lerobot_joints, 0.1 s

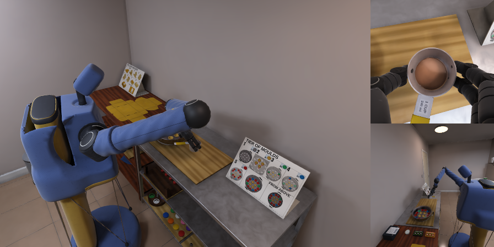R joints 126 37 -120 134 -69 -15 -84, 686 -171 164, 50 -3 -86, -5 -100 0, 71, tips 0 -49 177, 15 45 178, -15 43 178. Torso joints 584. Base. Camera 60 -1252 1093, 39 76 -52, 90 -44 2
{"j1.pos": 125.6, "j2.pos": 36.8, "j3.pos": -120.2, "j4.pos": 134.2, "j5.pos": -69.0, "j6.pos": -15.3, "j7.pos": -84.0, "grip.pos": 46, "thumb_x.pos": 0.0, "thumb_y.pos": -48.7, "thumb_z.pos": 176.7, "index_x.pos": 15.2, "index_y.pos": 45.4, "index_z.pos": 177.9, "middle_x.pos": -15.2, "middle_y.pos": 43.3, "middle_z.pos": 177.8, "t1.pos": 584.0, "forward.pos": 0.0, "left.pos": 0.0, "turn_left.pos": 0.0}

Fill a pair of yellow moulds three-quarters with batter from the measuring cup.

{"j1.pos": 124.8, "j2.pos": 34.5, "j3.pos": -117.7, "j4.pos": 131.1, "j5.pos": -66.6, "j6.pos": -8.3, "j7.pos": -90.1, "grip.pos": 37, "thumb_x.pos": 0.0, "thumb_y.pos": -38.9, "thumb_z.pos": 175.8, "index_x.pos": 15.2, "index_y.pos": 37.4, "index_z.pos": 177.1, "middle_x.pos": -15.2, "middle_y.pos": 36.2, "middle_z.pos": 176.9, "t1.pos": 583.8, "forward.pos": 0.0, "left.pos": 0.0, "turn_left.pos": 0.0}
